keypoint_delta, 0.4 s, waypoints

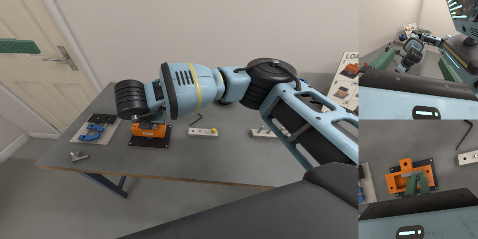R -96 350 313, 4 88 48, 100 0 -9, 9. L -269 70 187, 99 7 13, 13 1 -99, 110. Base. Head -14 47. Camera 445, 0 73 68, 100 0 0

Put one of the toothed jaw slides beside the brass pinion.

R500504500509500499491501501 L500500500 E500500
